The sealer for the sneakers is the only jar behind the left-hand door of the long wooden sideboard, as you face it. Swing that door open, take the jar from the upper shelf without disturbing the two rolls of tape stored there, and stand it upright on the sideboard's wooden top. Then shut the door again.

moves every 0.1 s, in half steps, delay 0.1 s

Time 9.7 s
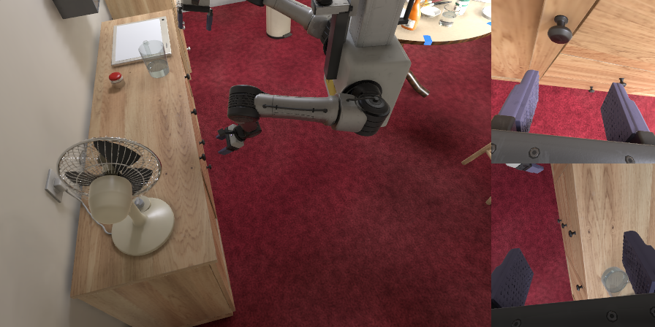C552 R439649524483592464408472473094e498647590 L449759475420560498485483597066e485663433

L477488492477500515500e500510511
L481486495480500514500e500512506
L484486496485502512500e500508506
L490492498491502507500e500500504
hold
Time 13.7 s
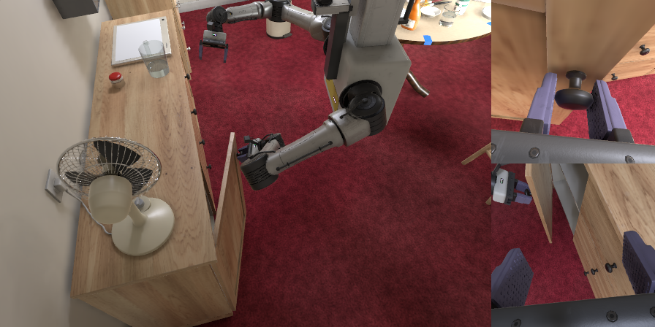C552 R448697544484559421402479504094e525683620 L473772470414549510512499599034e495707398

R530558522475526499500 L588502481500518500500e547546443
R528554517478526501500 L587502477500520500500e554544441
R527550514480528501500 L586502474500518500500e556540440
R524544511482530504500 L585502472500518500500e567540435
R520540510483532505500 L584502469500518500500e583540426
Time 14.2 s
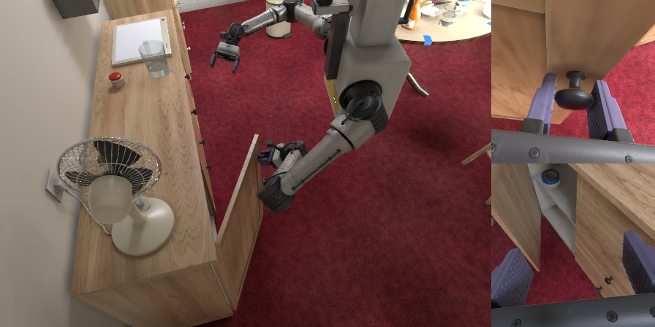C552 R456713549464540416407484532094e543688628 L497772465417550526530500595034e508718382

R517538506485534505500 L585502465501518498500e593532421
R516536504488534504500 L585502461501518498500e592518423
R512532502492534505500 L582502458500520500500e599506423
R510528497493534506500 L578504456500518500500e598494425
R508524495495534509500 L577504454500518500500e597482429
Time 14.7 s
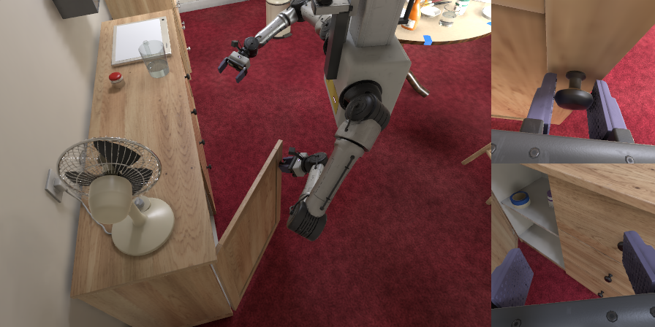C552 R461724550434527430425485564094e553689631 L522772453424549543549500587034e537723357

R507520492495536509500 L576504449499518497500e596470431
R506518489495536507500 L575504447499518497500e587456436
R504514489495536507500 L574504444498518499500e584446441
R504510489495536507500 L571504441498518499500e580436446
R505508491494534504500 L570504438498518499500e568430455
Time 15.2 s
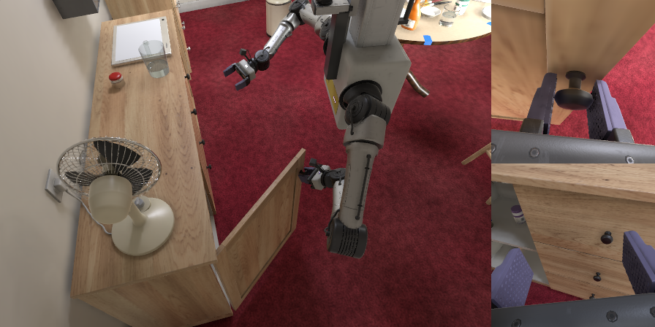C552 R462728548413518455452485586094e550695629 L542772439434549556565500576034e562710340

R507504494492534504500 L567504435498518499500e565428462
R507502494492536504500 L563504434498518499500
R509502499493536502500 L562504431498518499500
R508498501493536502500e474534478 L558504430498518499500
R511498506492536499500 L553504432498518499500
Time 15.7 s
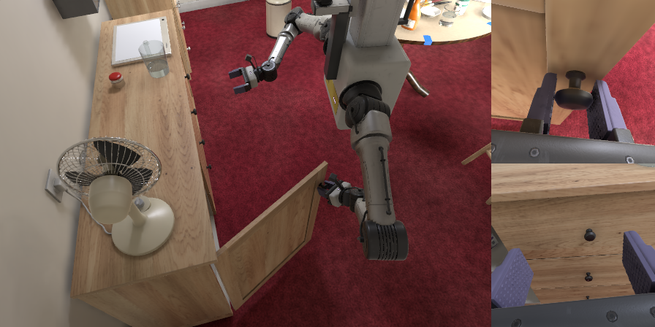C552 R464729546402514485483490598094e544705624 L560772420446549568578500563034e576690332

R512500509490534498500 L544504438498516499500
R512502509491530497500 L537504446498514499500
R512502509491526495500 L533504452500510500500
R511502510492520497500 L525504460499508502500
R509504510494516498500 L520504469498506499522
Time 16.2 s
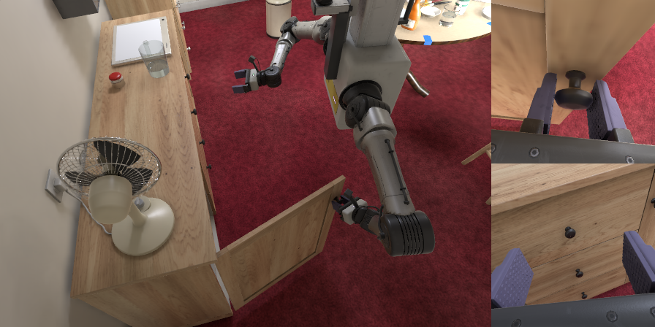C552 R467729548402516510509498600094e541711619 L569772406455549575585499552034e581679331

R507502505497510497500 L513504483498504499500
R504500501
hold
L497502501
hold
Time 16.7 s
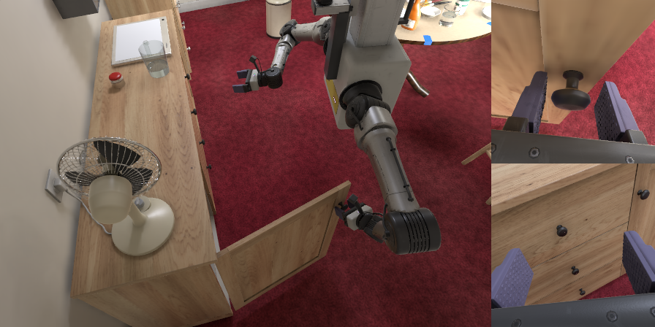C552 R468730549403518517517500599094e540714618 L572773402458550576587499549056e583677331

L500498496
L507490486
L516480474
L522470459
L524462451
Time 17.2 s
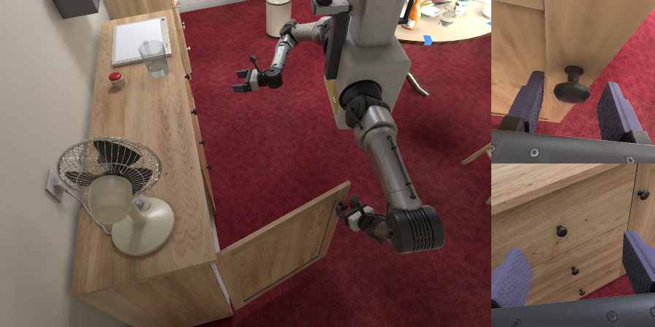C552 R468730549403518517517500599094e540714618 L574771399458550576587500549056e584673330

L526458454
L523458462e506450507
L518462468e496456505
L513468475e496464505
L507482486e503478503
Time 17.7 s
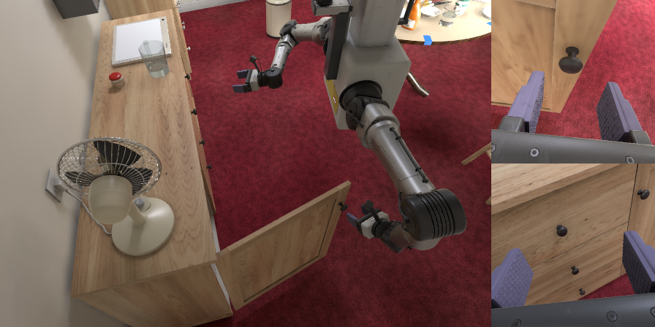C552 R468730549403518517517500599094e540714618 L580760387458550576587499549056e588658332

L504494495e499496502
Le500498500
hold
hold
hold
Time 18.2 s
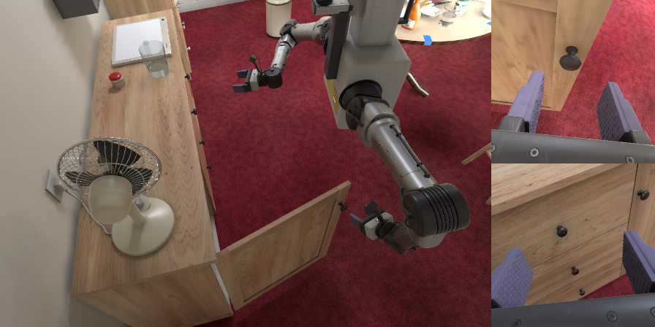C552 R468730549403518517517500599094e540713618 L581757385458550576587500549056e588655332

hold
B500500503
B500500511
B500500522
B500500533
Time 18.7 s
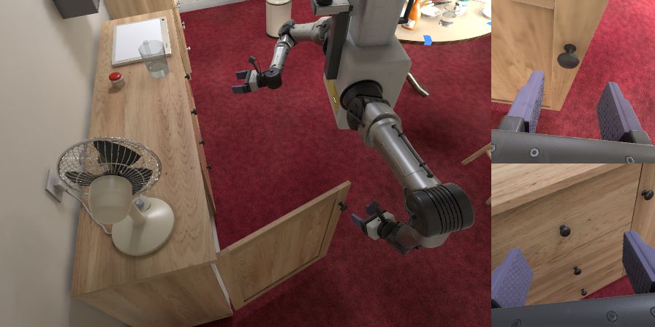C552 R467730546403518515515500599094e538713617 L583757385456550575586500551056e590655332

B500500543
B500500552
B500500561
B500500567
B500500572
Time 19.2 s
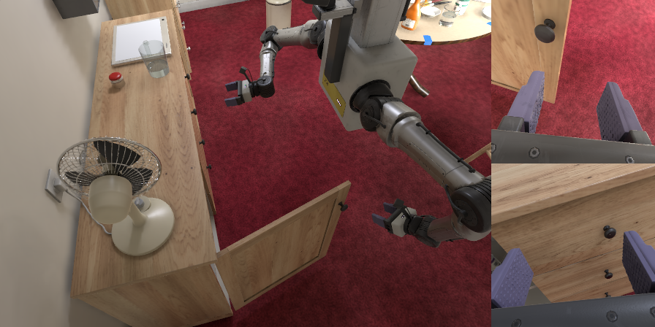C552 R457730522402518496496500600094e516713607 L602757387443550565575500566056e616655335

B500500575
B500500578
B500500577
B500500575
B500500572
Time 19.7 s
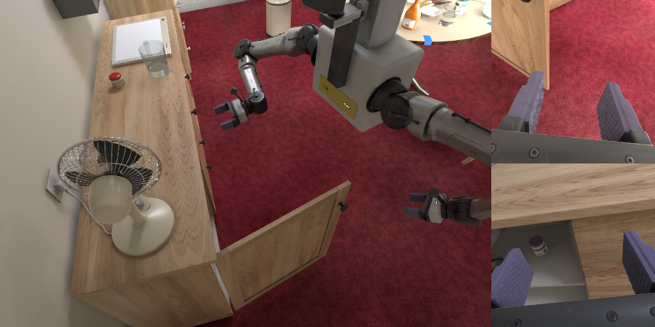C552 R451730483407518468467500594094e483713581 L629757395426550546552500585056e657655350

B500500566
B500500559
B500500551
B500501542
B500501532
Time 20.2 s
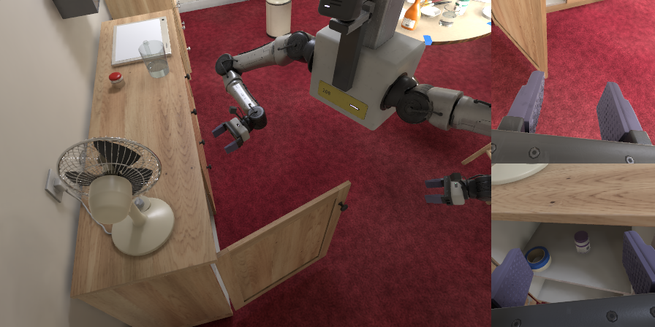C552 R455730452417518447446500584094e463713554 L648757407418550528532500595056e687655371

B499500521
B499499510
hold
hold
hold
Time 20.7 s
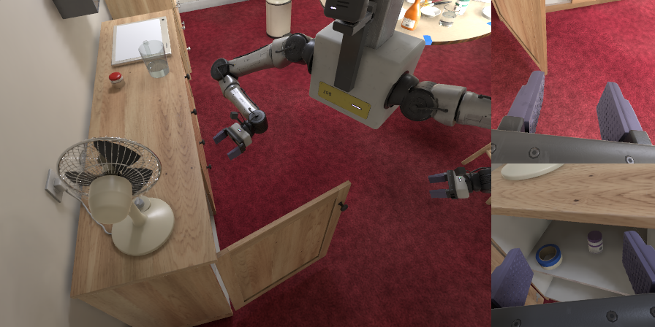C552 R457730446420518443442500581094e458713545 L652757411416550523526499596056e695655378

L501500498
hold
hold
hold
hold
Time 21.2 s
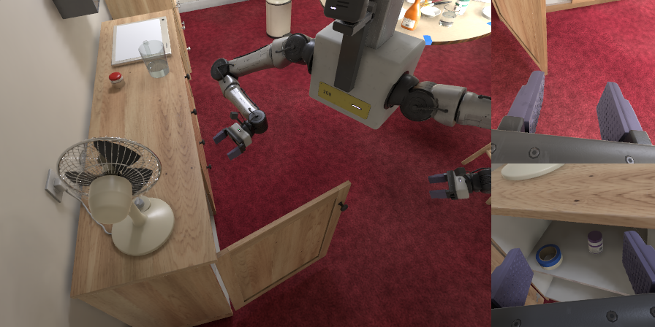C552 R457730445420518443442500581094e458713545 L652757411416550523527500596056e695656378

hold
hold
R500506500 L500506500
R500518500e500518500 L500518500e500518500
R500530500e500534500 L500530500e499530502
